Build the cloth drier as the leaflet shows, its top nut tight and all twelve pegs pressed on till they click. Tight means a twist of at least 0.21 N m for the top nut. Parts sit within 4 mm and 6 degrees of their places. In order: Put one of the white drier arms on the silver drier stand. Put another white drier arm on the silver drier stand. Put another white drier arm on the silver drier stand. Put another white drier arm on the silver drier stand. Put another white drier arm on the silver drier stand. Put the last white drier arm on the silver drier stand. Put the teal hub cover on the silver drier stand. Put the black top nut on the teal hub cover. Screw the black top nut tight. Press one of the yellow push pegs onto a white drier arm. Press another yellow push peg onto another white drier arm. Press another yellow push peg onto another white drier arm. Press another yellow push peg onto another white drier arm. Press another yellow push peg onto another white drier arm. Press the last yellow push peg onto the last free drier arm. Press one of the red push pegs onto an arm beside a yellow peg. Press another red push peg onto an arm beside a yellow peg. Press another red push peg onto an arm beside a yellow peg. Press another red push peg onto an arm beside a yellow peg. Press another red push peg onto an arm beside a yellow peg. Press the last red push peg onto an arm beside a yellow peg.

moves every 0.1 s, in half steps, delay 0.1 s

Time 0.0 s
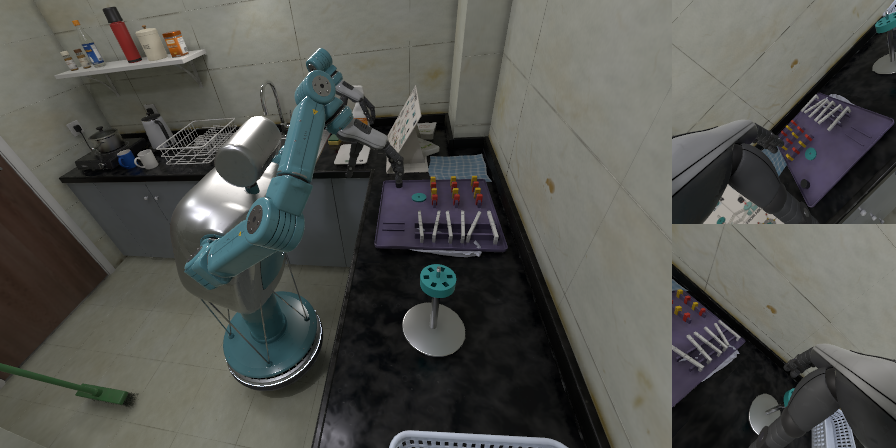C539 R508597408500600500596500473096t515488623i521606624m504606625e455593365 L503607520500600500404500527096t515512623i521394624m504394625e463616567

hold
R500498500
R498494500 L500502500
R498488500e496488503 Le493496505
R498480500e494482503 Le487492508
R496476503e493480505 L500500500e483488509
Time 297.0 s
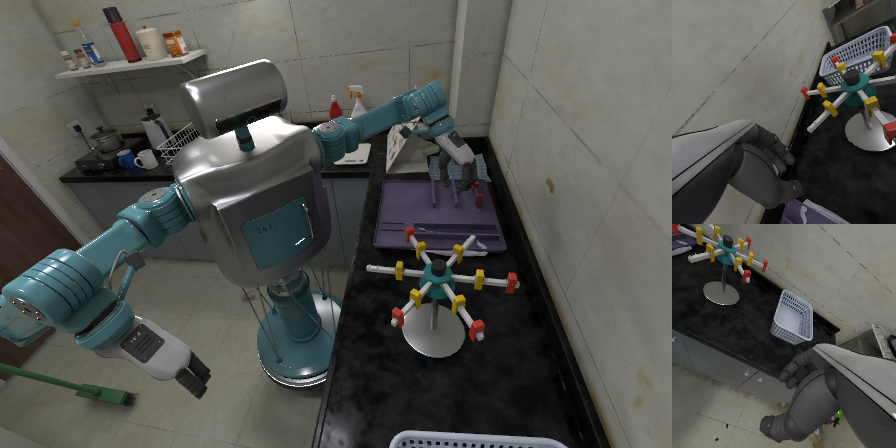C539 R420615307479597516586526455052t515514624i521580625m504580625e349596331 L561619420498600500431498573021t515472624i524435625m506435625e546595504

L560500598501440498500
L560500598501440498500
L562500599501440498500e465496538
L562500599503440500500
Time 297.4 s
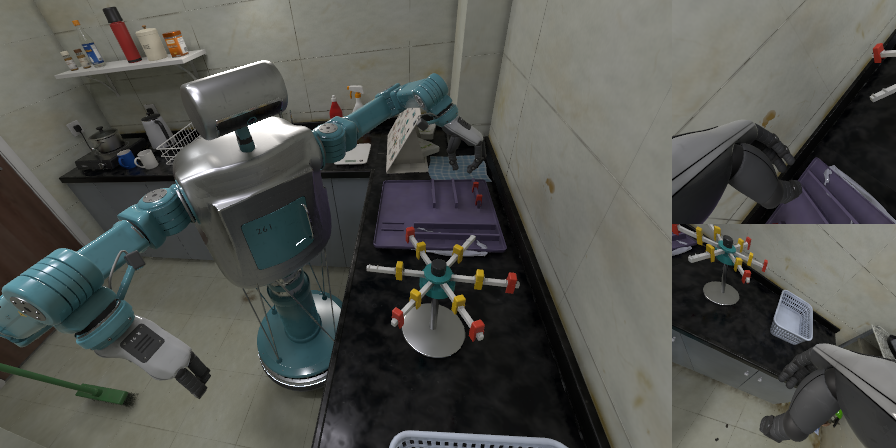C539 R420615307479597516586526455052t515514624i521580625m504580625e350597330 L574619441499600499406499535021t515472624i524435625m506435625e536593517

L562500599502440501500
L562502599501440498500
L562506599501440498500
L562518599501440498500
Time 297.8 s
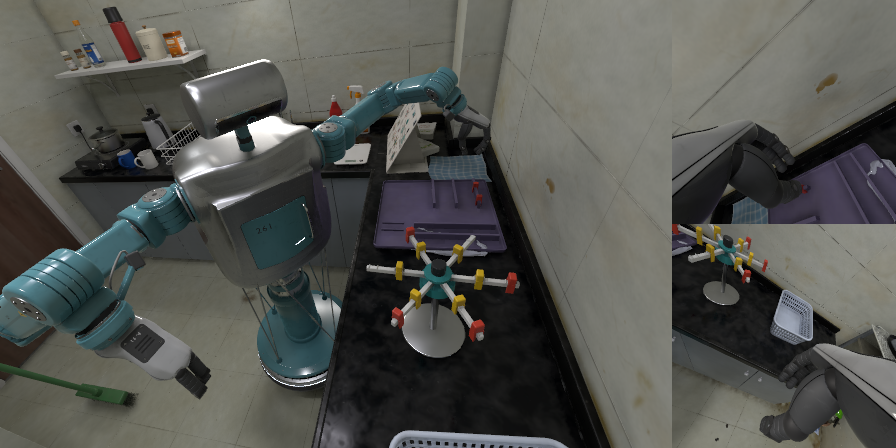C539 R420615307479597516586526455052t515514624i521580625m504580625e349596331 L587619463499600499400499491022t515472624i524435625m506435625e530592523

L563530598503440500500e495496503
L561544594503440500500e507504495
L558560591501440498500
L555574586501440498500
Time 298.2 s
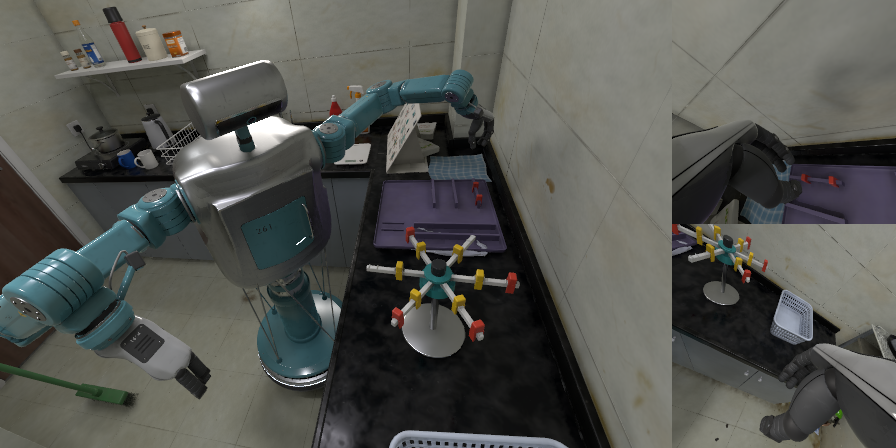C539 R420615307479597516586526455052t515514624i521580625m504580625e349596331 L600626484499600499415498448022t515472624i524435625m506435625e528591524

L551588578503440500500
L545602566503442500500
L537610557501444498500
L528606542501450498500
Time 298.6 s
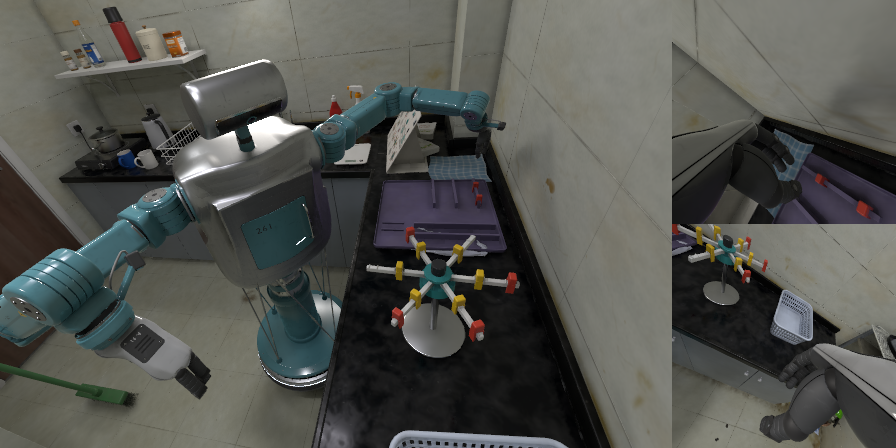C539 R420615307479597516586526455052t515514624i521580625m504580625e349596331 L610646501499600499446499416022t515472624i524435625m506435625e533593520

L521598529503458500500
L513586515503466500500
L507572508501472498500
L503554502501484498500
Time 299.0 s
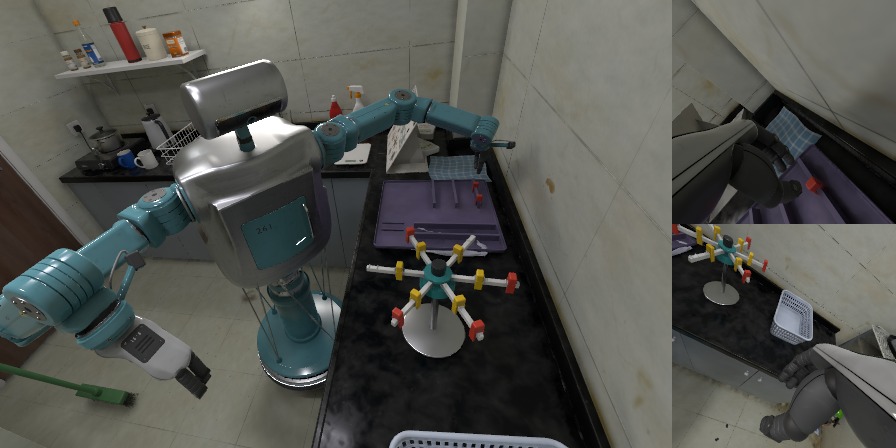C539 R420615307479597516586526455052t515514624i521580625m504580625e349596331 L614666507499600500473500404022t515472624i524435625m506435625e541597511

L502538501501494498500
L500520500
L500508500
hold
